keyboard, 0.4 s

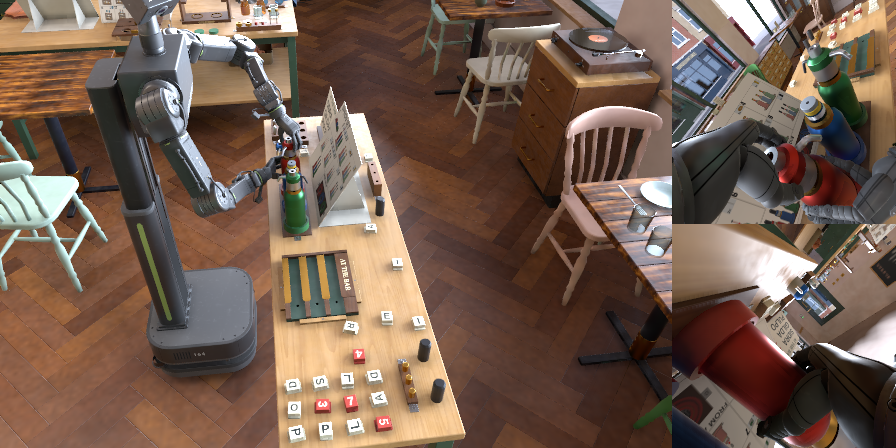R -172 1200 1668, 99 0 11, -11 0 99, 64, tips 13 1 104, 18 78 105, 4 78 105, -10 79 103, -24 79 90. L -175 1100 1669, 0 100 1, -85 -1 53, 39, tips 12 -14 104, 21 -66 105, 6 -65 105, -8 -34 51, -18 -33 46. Base. Camera 1312, 0 66 75, 100 1 0

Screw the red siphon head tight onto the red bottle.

R> x15 L> d1 r1 w1 e37 x15 thumb 2 0 0 ring 0 0 -3 little -1 0 -2
